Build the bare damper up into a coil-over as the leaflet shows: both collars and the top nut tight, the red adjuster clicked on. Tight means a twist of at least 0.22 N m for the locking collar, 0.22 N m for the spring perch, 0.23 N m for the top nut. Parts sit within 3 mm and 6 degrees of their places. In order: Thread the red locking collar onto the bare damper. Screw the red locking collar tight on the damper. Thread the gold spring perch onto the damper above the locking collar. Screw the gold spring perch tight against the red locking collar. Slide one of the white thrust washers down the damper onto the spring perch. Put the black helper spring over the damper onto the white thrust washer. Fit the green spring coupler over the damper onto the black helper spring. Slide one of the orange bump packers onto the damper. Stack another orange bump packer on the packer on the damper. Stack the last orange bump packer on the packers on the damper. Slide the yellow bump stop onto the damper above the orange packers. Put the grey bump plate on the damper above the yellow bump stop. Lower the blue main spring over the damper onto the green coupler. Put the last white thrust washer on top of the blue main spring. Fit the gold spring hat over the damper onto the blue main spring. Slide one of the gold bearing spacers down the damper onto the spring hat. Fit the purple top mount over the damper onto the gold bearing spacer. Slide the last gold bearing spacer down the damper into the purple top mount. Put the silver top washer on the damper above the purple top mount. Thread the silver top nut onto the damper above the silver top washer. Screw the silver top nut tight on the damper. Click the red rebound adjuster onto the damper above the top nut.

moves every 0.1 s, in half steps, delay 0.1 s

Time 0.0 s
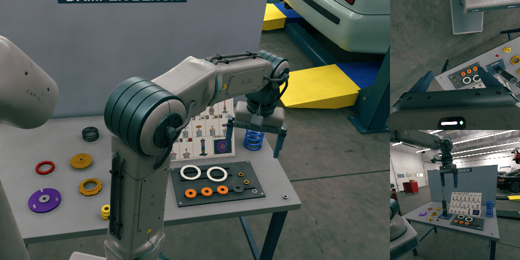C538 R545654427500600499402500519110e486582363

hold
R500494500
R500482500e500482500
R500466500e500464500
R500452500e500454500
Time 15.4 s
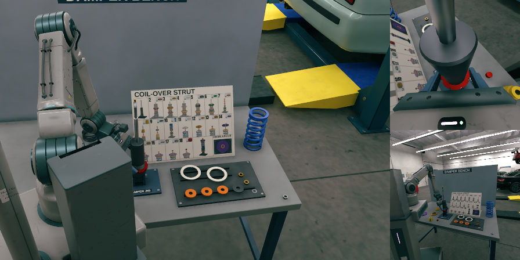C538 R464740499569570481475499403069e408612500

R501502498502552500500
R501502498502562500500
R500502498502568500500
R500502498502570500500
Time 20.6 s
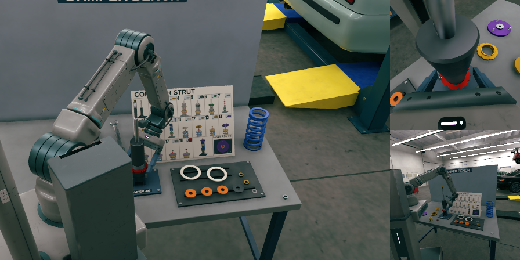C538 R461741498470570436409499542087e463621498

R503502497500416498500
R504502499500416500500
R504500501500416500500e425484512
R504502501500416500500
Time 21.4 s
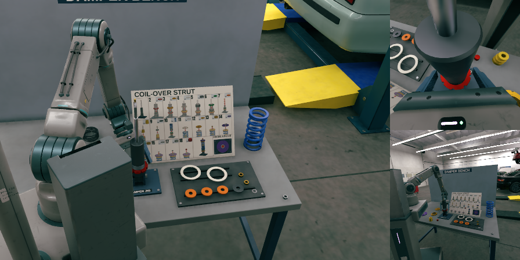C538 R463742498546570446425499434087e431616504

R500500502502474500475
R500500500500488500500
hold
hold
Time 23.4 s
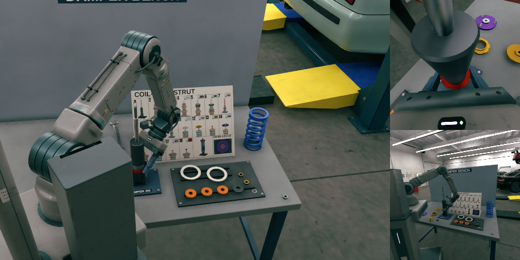C538 R460742498447570453434500576069e472620494

R497500505500576500500
R498500507500576500500
R498500507500576500500
R499500506500576500500
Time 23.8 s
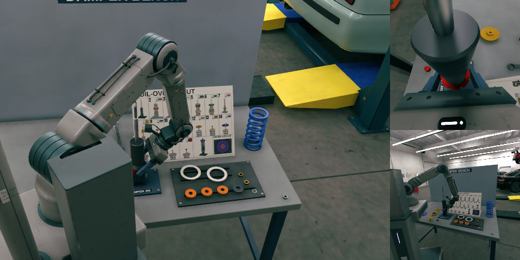C538 R460742499430571488484501599069e483617483

R499500506500574500500
R500498508500574500500
R502498508500572500500
R502498508500568502500
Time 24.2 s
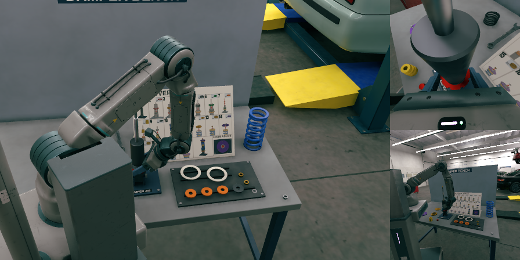C538 R460742500433571521531501595069e491614473

R501498506500558502500
R501498506500544500500
R501498504500526500500
hold
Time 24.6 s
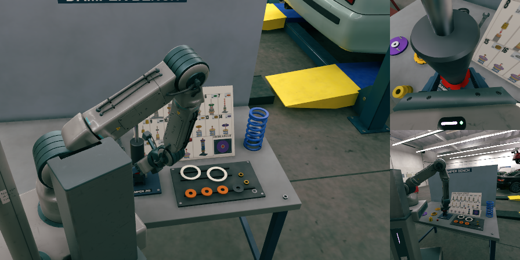C538 R460742500446571545564501577069e500614458

hold
hold
R500500500500500500500
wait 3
R500500500500500500518
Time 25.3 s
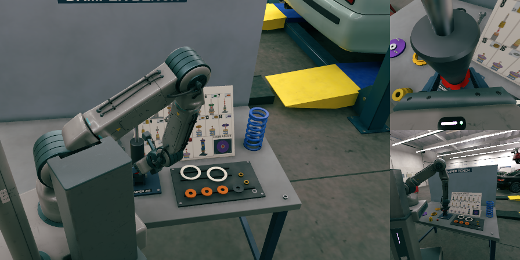C538 R460742500447571546566501575069e501614456

hold
hold
hold
R498500500500494500500
R498500500500480502500
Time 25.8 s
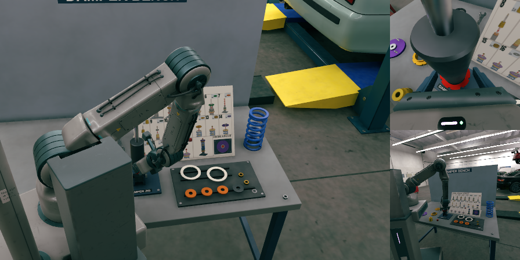C538 R460742500446571546566501576087e501614457

R499500502500462502500
R498500500500444500500
R498500499500430500500
R499500496500422500500
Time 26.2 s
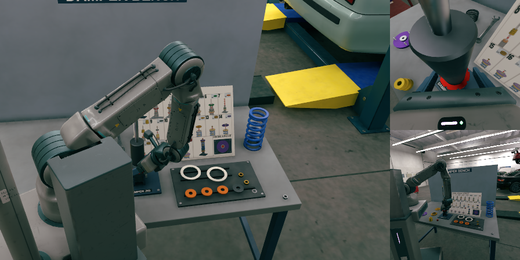C538 R460742500434570527539500592087e493614470

R499500494500418500500
R499500494500416498500
R501500494500416498500
R501500496500416500500
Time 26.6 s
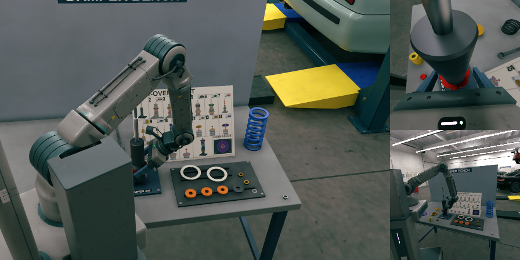C538 R460742499430571486481500598087e481617485

R501502496500416500500
R501500496500416500500
R501500496500416500500
R503500497500418500500
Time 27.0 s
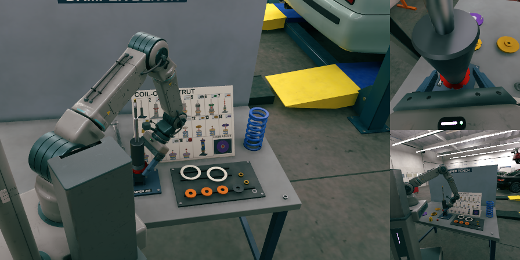C538 R461742498450570449428500570087e468621496

R503500497500418498500
R503500497500416498500
R503500497500416500500
R504500499500416500500e426490518
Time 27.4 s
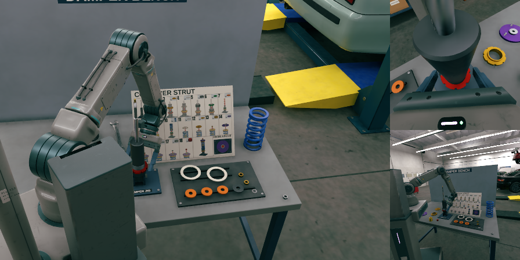C538 R462742497488570430401500517087e452621502

R504500501500416500500
R504500501500416500500
R504500501500420500500
R502500501500428500500
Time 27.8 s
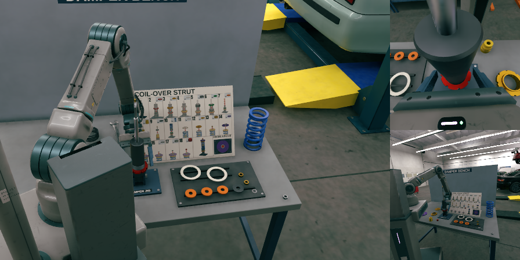C538 R463742497525570433407499464087e441618504

R500500502500438498500
R500500502500452498500
R500500502500468500476
hold
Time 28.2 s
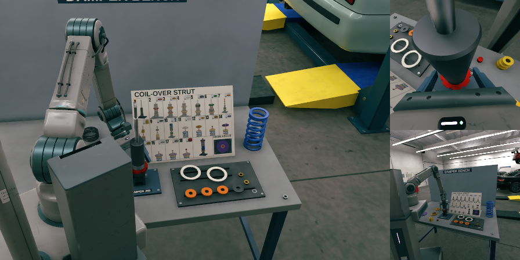C538 R463742498553570453434499425087e425615504

hold
hold
R500500502502506500500
R500500500502522500500
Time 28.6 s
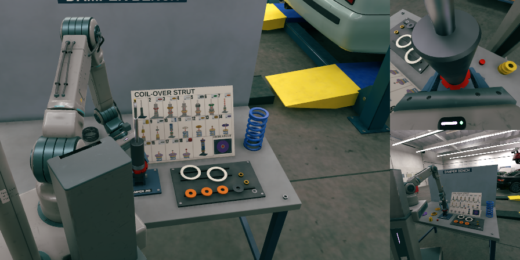C538 R463742498555570454437499423069e424615504

R500500500502540500490
R500500498502558500500
R498500499502568500500e575518503
R498500499500572498500
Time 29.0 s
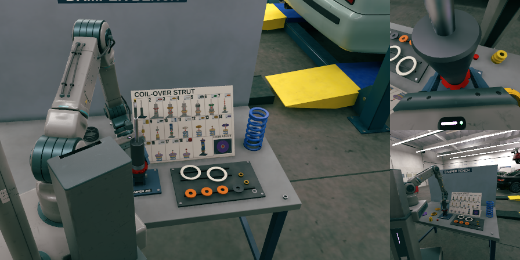C538 R463742497534570437412499452069e436617504

R498500500500574498500
R496500501500576498500
R496500501502576500500
R497500503502576500500
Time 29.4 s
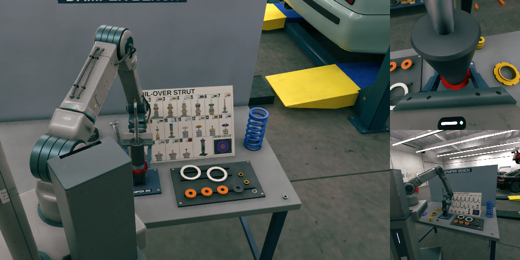C538 R462742497497570429400499503069e451621503

R497500503500576498500
R497500503500574498500
R497500505500574498500
R497500505500576498500e569494463
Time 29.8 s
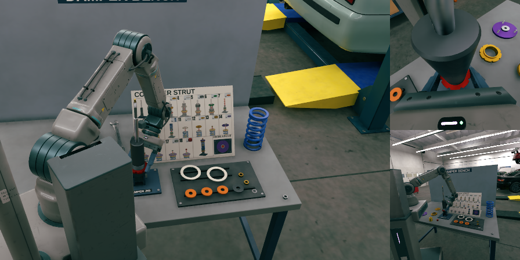C538 R461742497466570437412500548069e461622499

R497500505500576498500
R498500507500576498500
R499500506500576498500
R499500506500576500500
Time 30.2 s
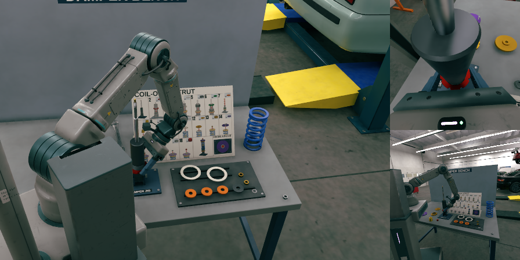C538 R460742498436570468455500589069e478619489

R499500506500576500500
R500498508500576500500
R502498508498576500500
R502498508498576500500
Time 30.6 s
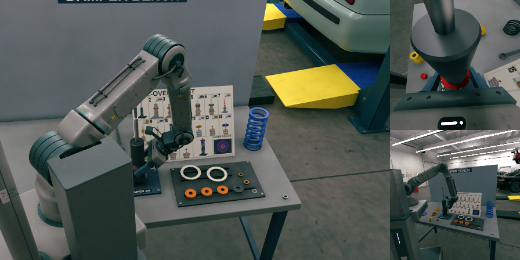C538 R460743499429570505508500600069e488615477

R502498508500574500500
R504498507500570500500
R503498505498560500500
R503498505500548500500e543506432
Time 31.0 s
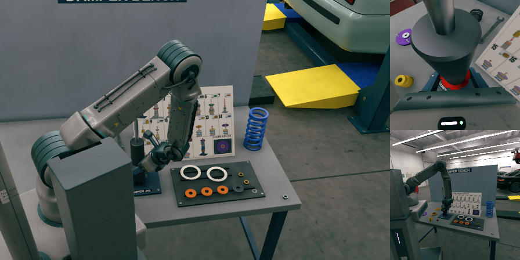C538 R460742500441571538554500584069e498614462

R503498503500532502500
hold
R500498502500504502500
hold
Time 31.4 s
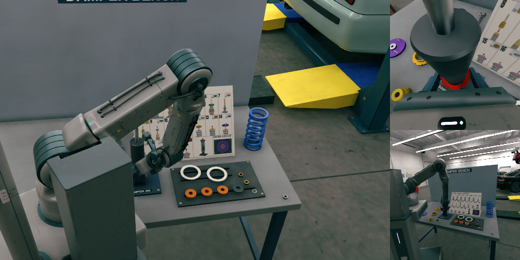C538 R460742500446571546566500575069e502615455

hold
R500498502500500500518
hold
hold
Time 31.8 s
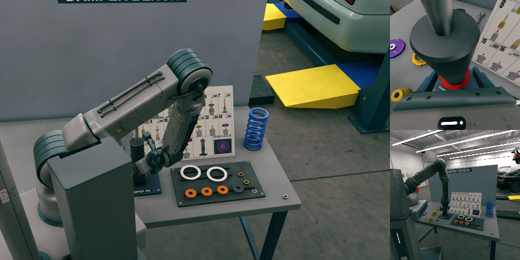C538 R460742501447571547566500575087e502614455

R500500500
R500500500498494500500
R500500498500480500500
R498500500500462500500
R498502499500444500500
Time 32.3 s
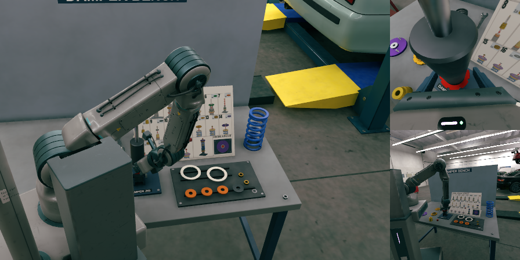C538 R460742500442571541558500581087e499614461

R497502497500430500500
R497500495500422500500
R499500494498418500500
R499500494498416500500
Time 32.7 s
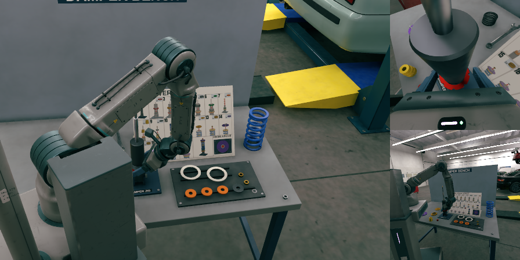C538 R460742500429570508511500599087e488616477

R501502494500416500500
R501500494500416500500
R501500496500416500500
R501500498500418498500
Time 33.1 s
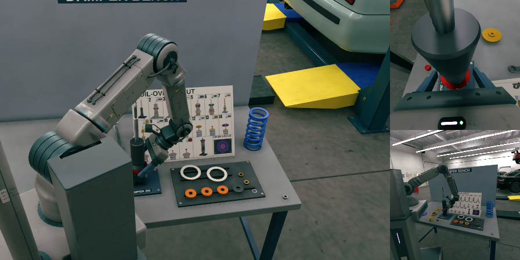C538 R460742498437570466453500588087e476620491

R503502497500418498500
R503500497500416500500
R503500497500416500500
R503500497500416500500e431500529
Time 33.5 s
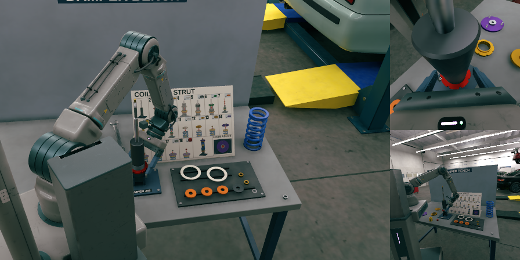C538 R461742498463570439415500552087e465622498

R503500497500416500500
R504500499500418500500
R504500501500418500500
R504500501500416500500
